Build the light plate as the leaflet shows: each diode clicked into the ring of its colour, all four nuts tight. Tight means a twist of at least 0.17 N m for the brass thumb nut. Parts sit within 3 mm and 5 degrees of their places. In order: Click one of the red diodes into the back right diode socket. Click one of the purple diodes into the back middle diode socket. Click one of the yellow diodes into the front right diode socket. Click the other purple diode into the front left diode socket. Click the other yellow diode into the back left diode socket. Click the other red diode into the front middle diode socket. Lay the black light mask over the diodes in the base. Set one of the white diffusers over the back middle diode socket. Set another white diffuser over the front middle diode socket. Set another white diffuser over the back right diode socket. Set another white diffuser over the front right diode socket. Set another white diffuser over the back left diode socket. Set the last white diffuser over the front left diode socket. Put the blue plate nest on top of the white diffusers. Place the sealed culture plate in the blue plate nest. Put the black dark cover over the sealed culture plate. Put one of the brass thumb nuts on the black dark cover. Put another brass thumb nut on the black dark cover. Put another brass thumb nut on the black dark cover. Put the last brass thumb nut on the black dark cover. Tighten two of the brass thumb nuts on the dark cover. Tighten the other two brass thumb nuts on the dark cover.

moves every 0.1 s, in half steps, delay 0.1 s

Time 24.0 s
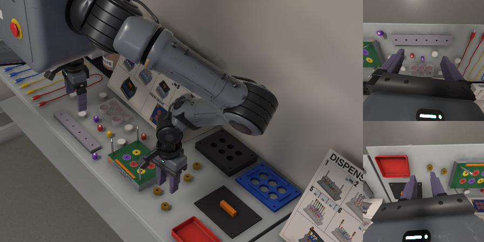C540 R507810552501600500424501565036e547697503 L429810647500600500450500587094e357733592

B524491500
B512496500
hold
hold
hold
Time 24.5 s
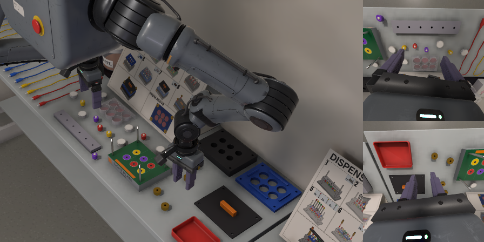C540 R516810555500600500424500565036e558697507 L438810650499600500450500587094e369733597

hold
hold
hold
L532500489500500500460
L567498480500500500460
L590496473500500500460
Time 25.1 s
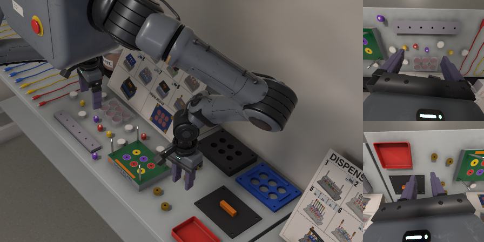C540 R515810555500600500424500565036e558697507 L440810649500600500450500587094e368734599

L601496466
L609498464500500500460
L611500466500500498460
L607510465
L597528467
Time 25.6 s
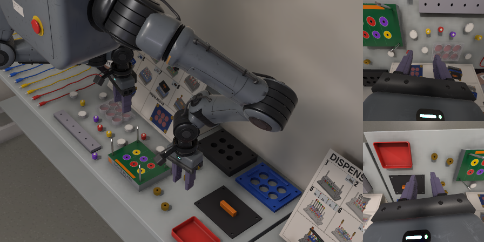C540 R516810555500600500424501565036e558697507 L468810640500600501450499587045e381743618

L567564478
L532592489
L507590496
L500568500
L498538500500502498500
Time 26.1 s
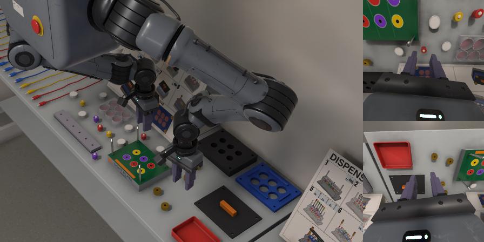C540 R516810555500600500424501565036e558697507 L484827635500600500450500587034e398746623

hold
hold
hold
L500514500
L500528502500498502500
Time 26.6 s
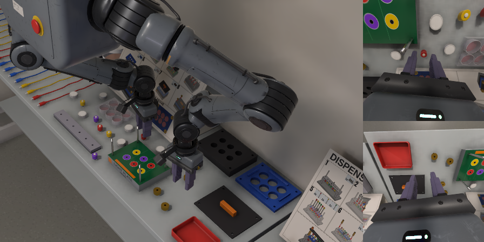C540 R516810555500600500424500565036e558697507 L483832635500600500451500587034e399746624

L500532502
L500526500500500500466
L498516500
hold
hold
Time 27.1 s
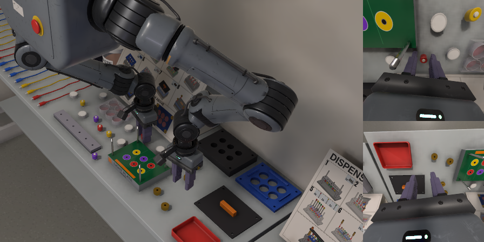C540 R516810555500600500424500565036e558697507 L483839635500600500450500587025e402746624

hold
hold
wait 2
L500470500
L500436500
L498412500
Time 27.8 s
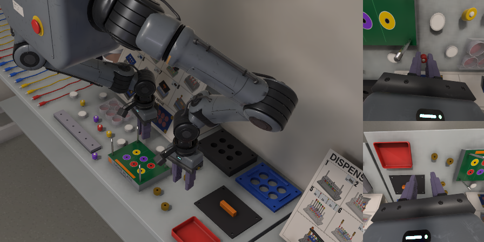C540 R516810555500600500424500565036e558697507 L484834636500600500450500587017e401746624

L501398496
L505398474
L508412451
L514448421
L519480400
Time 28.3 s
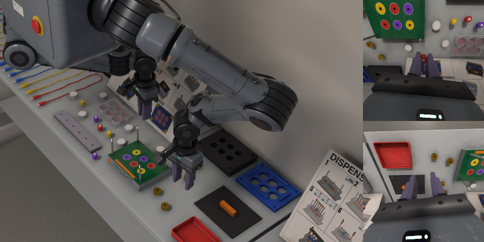C540 R516810555500600500424500565036e558697507 L485809628500600500450500587017e394746623

L522496391
L520504391
L518526402
L515550419
L508556453
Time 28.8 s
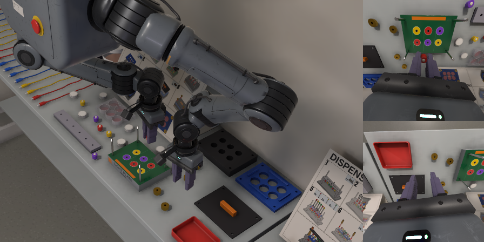C540 R516810555500600500424501565036e558697507 L490812600499600501450499587017e403746625

L503548485
L500530500
L500514500
hold
L500500500
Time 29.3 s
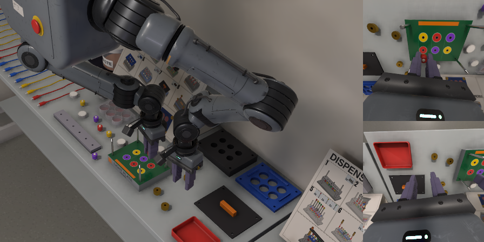C540 R516810555500600500424501565036e558697507 L491821596500600500450500587017e406746622

hold
hold
L500520500
L502538500500500498500
L502538500
L500530502
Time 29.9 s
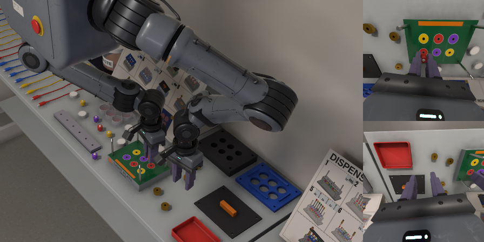C540 R516810555500600500424501565036e558697507 L491827596500600500450500587017e407746621

L500524502
L502522500
L502516500
L500514500
L500516500
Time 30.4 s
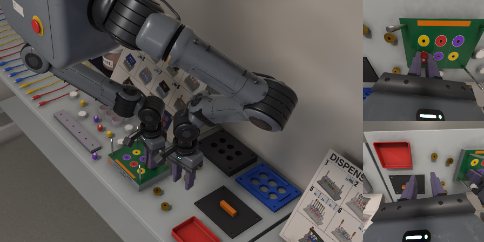C540 R516810555500600500424500565036e558697507 L491832597500600500450500587017e409746620

L500518500
hold
hold
L500504500
L500498500
L500496500
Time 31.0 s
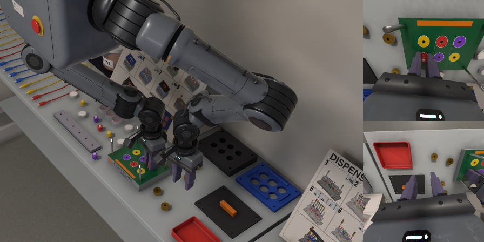C540 R516810555500600500424500565036e558697507 L491833597500600500450500587017e410746620

hold
hold
L500500500
hold
hold
hold
L500500500500500500515
L500500500500500500512
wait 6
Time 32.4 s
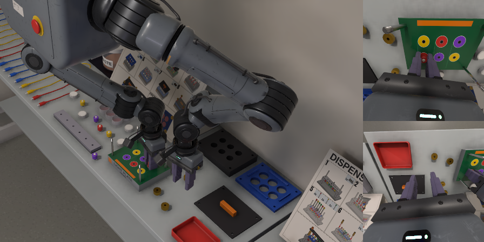C540 R516810555500600500424500565036e558697507 L491833597500600500450500587017e410746620

hold
hold
L500486500
L498454500
L493424506500500500505
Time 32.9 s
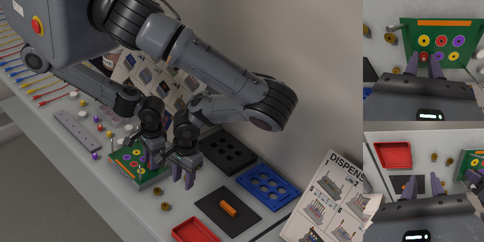C540 R516810555500600500424500565036e558697507 L492832597501600500450500587029e409746620

L483404518
L465410538
L442446565
L425482588
L418498595
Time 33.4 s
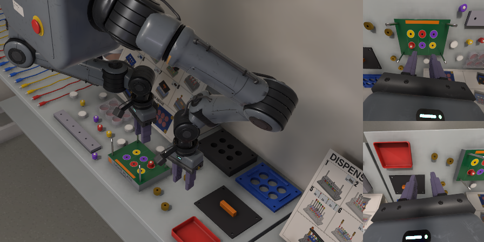C540 R516810555500600500424500565036e558697507 L484811605501600500450501587034e396746626

L418500595
L420502595
L422502594
L422502596
L424504596
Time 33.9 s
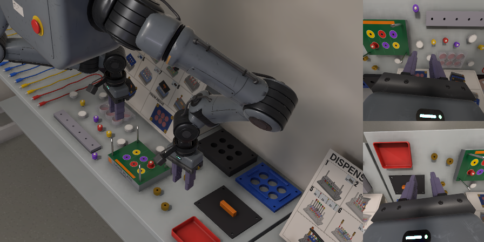C540 R516810555500600500424500565036e558697507 L459811634501600499450501587034e373740618

L422508596
L428528585
L449566560
L473590536
L489586517
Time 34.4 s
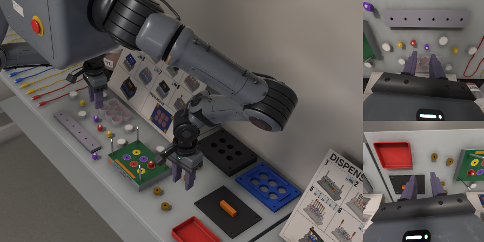C540 R516810555500600500424500565036e558697507 L442821655501600499450501587034e374737600

L497564505
L500532500
L502506500500502500500
hold
L502500500500500500500
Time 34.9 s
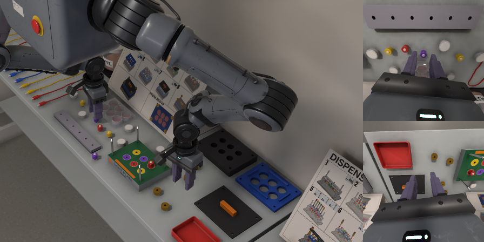C540 R516810555500600500424500565036e558697507 L441832656500600500451500587034e376739606

L500506500
L500518500
L502526500500498502500
L502528500
L500522500500500500466
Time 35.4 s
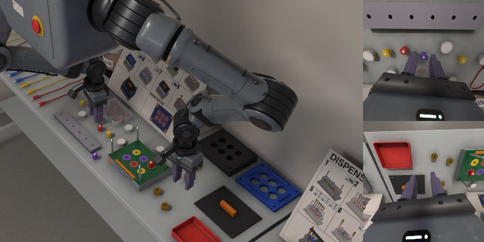C540 R516810555500600500424500565036e558697507 L441837656500600500450500587034e377740608

L498512500
hold
L500500500
hold
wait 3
L500464500
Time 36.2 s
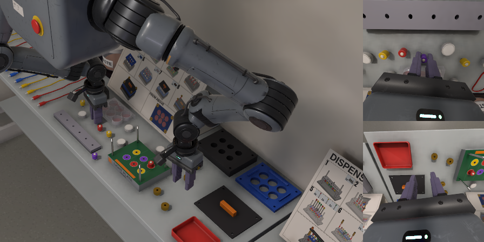C540 R516810555500600500424500565036e558697507 L441839656500600500450500587017e377740609

L500426500
L503400495
L510390488
L534410460
L559442432
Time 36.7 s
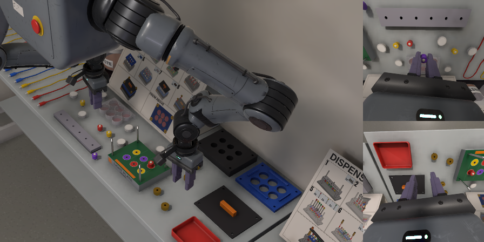C540 R516810555500600500424500565036e558697507 L442819655500600500450500587017e374737602

L575472412
L580492405
L581500401
L581502401
L581502401
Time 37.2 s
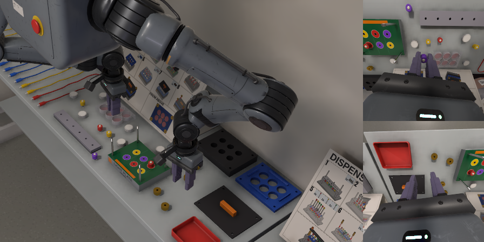C540 R516810555500600500424500565036e558697507 L461811632499600501450499587017e373740620

L581504401
L580512405
L573522413
L546538445
L518548478
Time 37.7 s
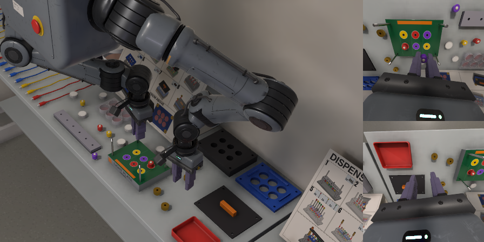C540 R516810555500600500424501565036e558697507 L482814607499600500450499587017e395746626

L503536495
L502516500
L502504500
hold
hold
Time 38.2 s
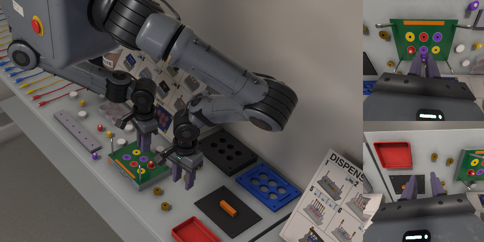C540 R516810555500600500424500565036e558697507 L485821604500600500450500587017e399746624

L498520502
L500538502
L500538500
L500530500
L500524502
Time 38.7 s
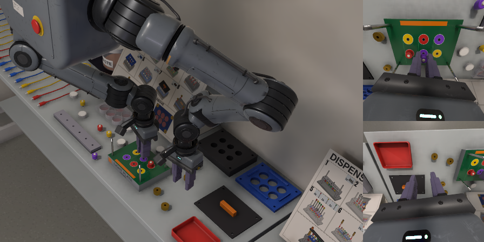C540 R516810555500600500424501565036e558697507 L485828604500600500450500587017e400746623

L502520500
L500516500
L498516500
L498516500
L498518500502500500500
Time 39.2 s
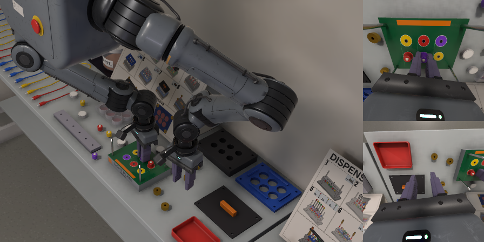C540 R516810555500600500424500565036e558697507 L485833604500600500450500587017e402746622

L498514500
L498510500
L498504500
L498498500
hold
hold
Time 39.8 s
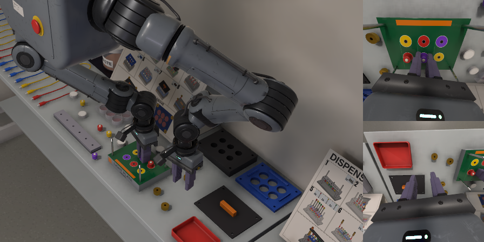C540 R516810555500600500424500565036e558697507 L485833604500600500450500587017e402746622

hold
L498498500500500500515
L498498500500500500512
hold
hold
hold
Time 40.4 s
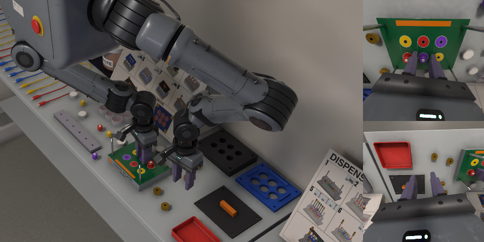C540 R516810555500600500424500565036e558697507 L485833604500600500450500587032e402746622

hold
L500480500
L500446500
L493418508500500500505
L482402522
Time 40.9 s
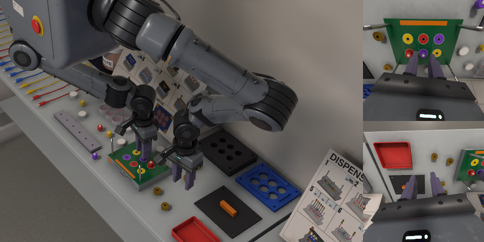C540 R516810555500600500424500565036e558697507 L485825604501600500450500587029e400746623

L461418547
L439456577
L424486594
L419498601
L421502601
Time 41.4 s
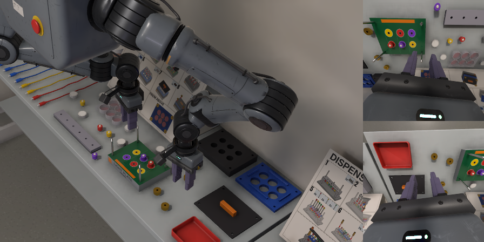C540 R516810555500600500424500565036e558697507 L470810622501600500450500587034e383743626

L423502600
L423502600
L421502601
L422502603
L422502603
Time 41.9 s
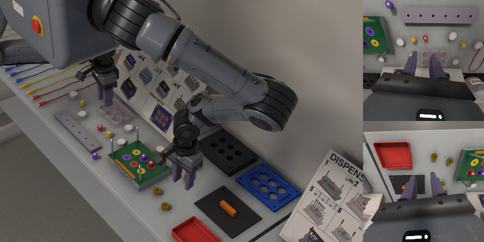C540 R516810555500600500424500565036e558697507 L448811650501600500450500587034e372737606

L421504601
L421508601
L432532586
L454572561
L473592534
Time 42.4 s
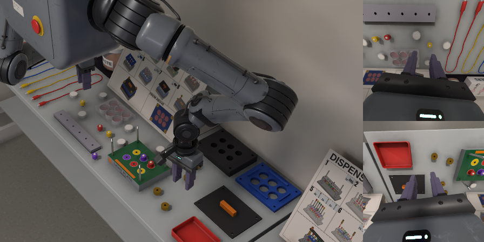C540 R516810555500600500424501565036e558697507 L430814673501600500450500587034e390740595

L487586515e474510551
L499558504
L500526500
L502504500500502500500
L500500498
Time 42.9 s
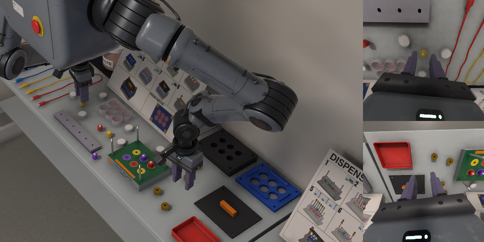C540 R516810555500600500424500565036e558697507 L426832678500600500450500587034e387742605

L500500500500500500500
L500508500
L502522500
L502530500
L500530500
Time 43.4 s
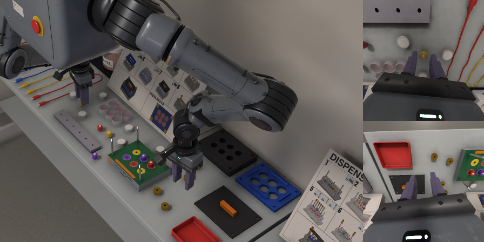C540 R516810555500600500424500565036e558697507 L426835678500600500451500587034e387742606

L500522500500500500466
hold
hold
hold
L500500500
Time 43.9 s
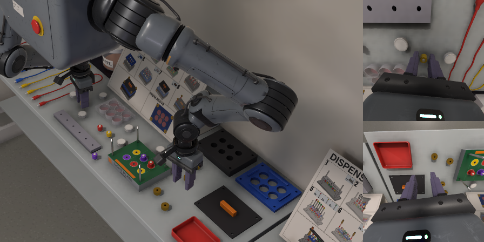C540 R516810555500600500424500565036e558697507 L426839678500600500451500587020e386743608

hold
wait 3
L500466500
L502430498
L511408485
L523404464
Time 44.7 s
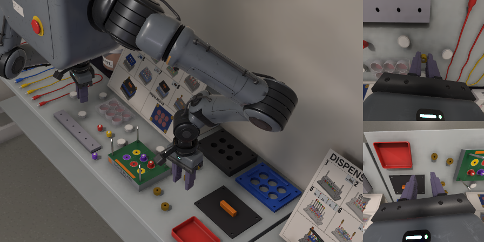C540 R516810555500600500424500565036e558697507 L426833678500600500451500587017e387742605

L542434436
L558472410
L568494398
L570500395
L569500393
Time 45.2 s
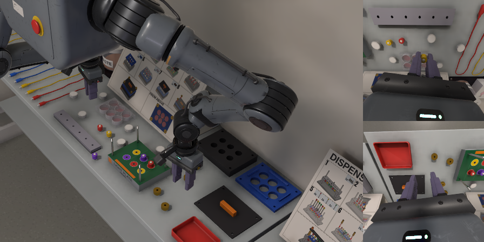C540 R516810555500600500424500565036e558697507 L439817659500600501451499587017e376737599

L569500393
L570502395
L570502395
L567502394
L567500394
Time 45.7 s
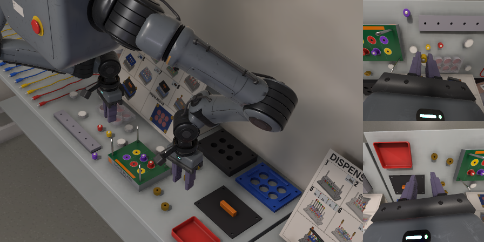C540 R516810555500600500424500565036e558697507 L458817631500600501451499587017e371739619

L570500395
L570500397
L570500395
L565502400
L548514428
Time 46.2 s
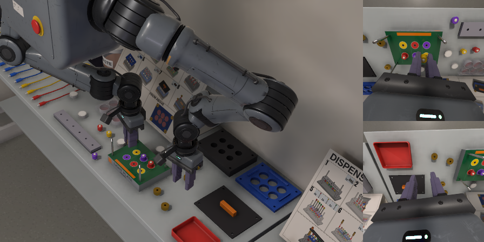C540 R516810555500600500424501565036e558697507 L477817602500600501451499587017e392745626

L528524459
L510520481
L503508493
hold
L500500500
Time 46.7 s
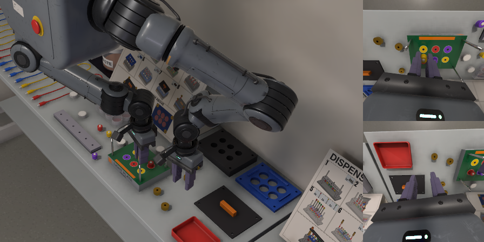C540 R516810555500600500424501565036e558697507 L484821590500600500451500587017e402746621

hold
hold
L500520502
L498540500
L498540498
L500530500
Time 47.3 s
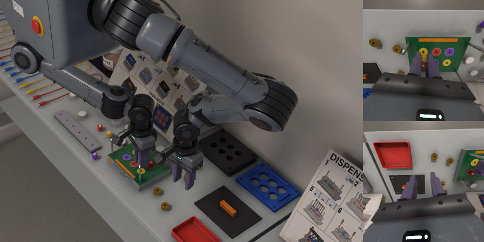C540 R516810555500600500424501565036e558697507 L484827590500600500451500587017e402746620

L502524502
L500520500
L500516500
L500516500
L500516500
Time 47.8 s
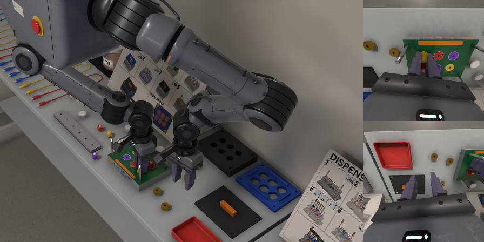C540 R516810555500600500424500565036e558697507 L484832590500600500451500587017e404746617

L498518500
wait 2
L500506500
L500500500
L500498500
hold
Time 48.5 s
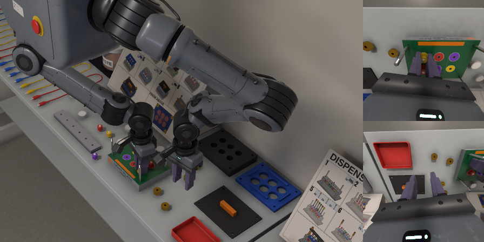C540 R516810555500600500424500565036e558698507 L484833590500600500451500587017e404746617

hold
L500498500500500500514
L500498500500500500512
hold
hold
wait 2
